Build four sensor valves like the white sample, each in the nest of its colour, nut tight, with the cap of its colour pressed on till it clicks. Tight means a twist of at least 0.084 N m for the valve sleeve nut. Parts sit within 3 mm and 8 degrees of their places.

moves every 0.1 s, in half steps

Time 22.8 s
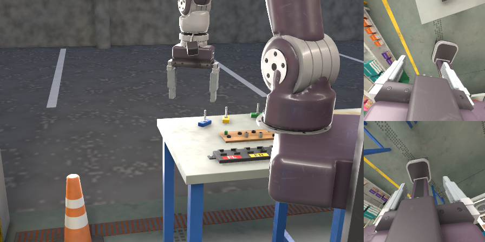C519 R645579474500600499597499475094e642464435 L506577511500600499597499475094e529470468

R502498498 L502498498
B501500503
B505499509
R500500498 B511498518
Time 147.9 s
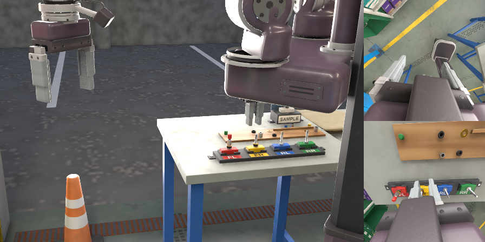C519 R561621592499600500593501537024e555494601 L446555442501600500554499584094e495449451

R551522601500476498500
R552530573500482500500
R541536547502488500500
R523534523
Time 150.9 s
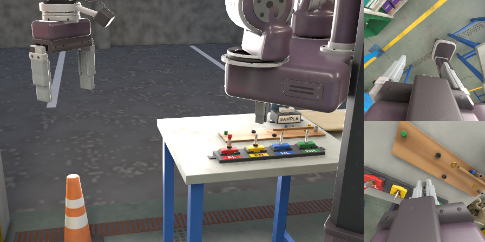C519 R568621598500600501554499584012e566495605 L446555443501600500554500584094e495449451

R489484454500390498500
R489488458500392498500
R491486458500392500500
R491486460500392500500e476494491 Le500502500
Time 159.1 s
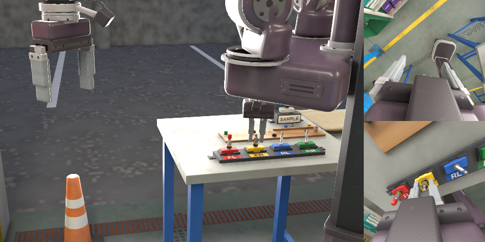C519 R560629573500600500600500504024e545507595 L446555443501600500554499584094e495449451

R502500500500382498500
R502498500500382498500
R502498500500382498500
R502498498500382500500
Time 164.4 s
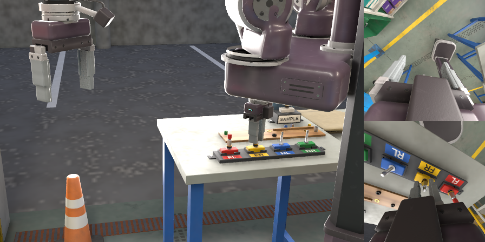C519 R560629573500600500434500425024e545507594 L446555443501600500554499584094e495449451

R502498500500492500500
R502498498500452500500
R502498498500408500500e500504504
R502500500500386500500
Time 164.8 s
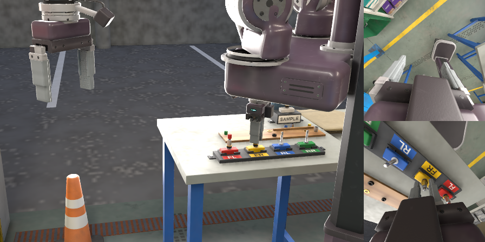C519 R560629573500600500463500407024e545507594 L446555443501600500554499584094e495449451

R502500500500382500500
R502500500500380500500
R502498500500380500500
R502498500500382500500
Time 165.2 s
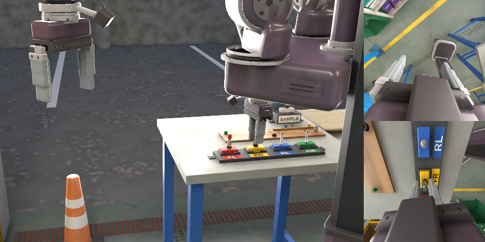C519 R560629573500600500548500412024e545507595 L446555443501600500554499584094e495449451

R504498498502382498500
R502500498502382498500
R502500500500382498500
R502498500500382498500
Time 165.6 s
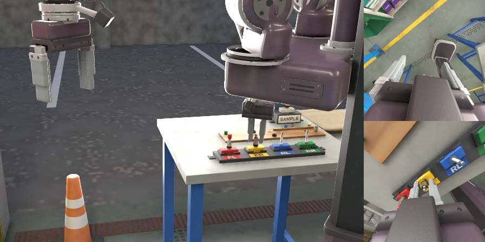C519 R560629573500600501598500480024e545507594 L446555443501600500554499584094e495449451

R502498500500382500500
R502498498500380500500
R502500500500380498500
R502500500500382498500
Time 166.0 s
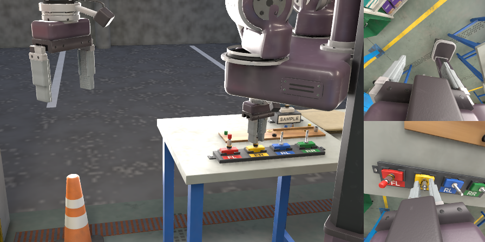C519 R560629573500600500578500563024e545507594 L446555443501600500554499584094e495449451

R502498500500382498500e496502504 Le500502500
R502498500500382498500
R502500498502382498500
R502500500502382500500
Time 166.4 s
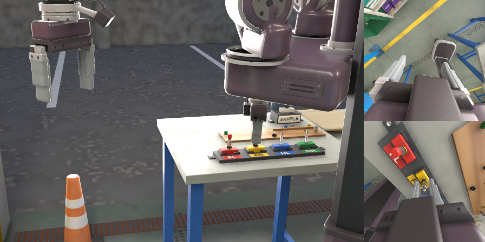C519 R560629573500600500502500600024e545508595 L446555443501600500554499584094e495449451

R502498500500382500500
R502498500500382498500
R502498500500382498500
R502500498500382500500
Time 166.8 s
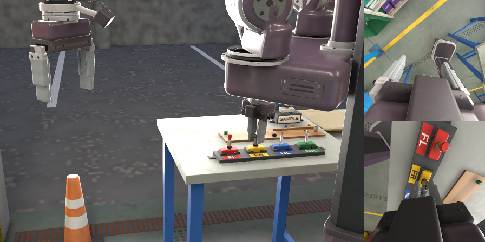C519 R560629573500600500425500566024e545507595 L446555443501600500554499584094e495449451

R502500500500390500500
R504498500502430500500
R502498500
R502500498500496500500
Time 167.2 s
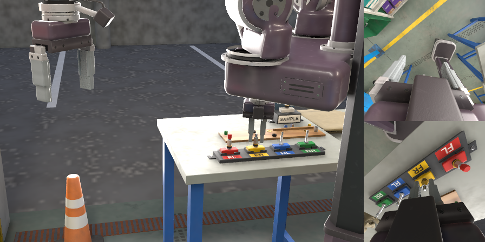C519 R560629573500600500402500519024e545507595 L446555443501600500554499584094e495449451

hold
R502498500
R502498500500502500476
hold
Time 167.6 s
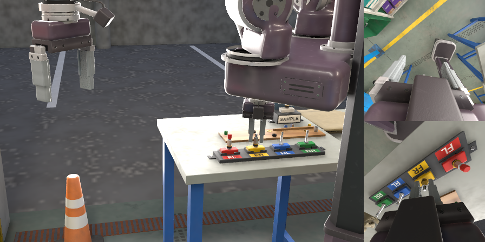C519 R560629573500600500402500519012e545507595 L446555443501600500554499584094e495449451

hold
hold
R502498498500508500500
R502500500500548502500
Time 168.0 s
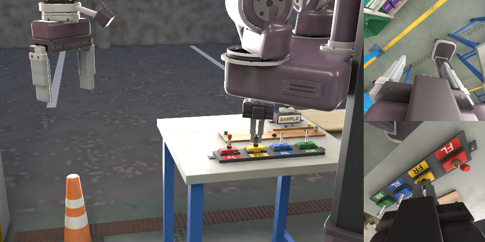C519 R560629573500600500402500522012e545507595 L446555443501600500554499584094e495449451

R502500500500592502500
R502500500500612502500
R502500498500618500500
R502500498500618502500
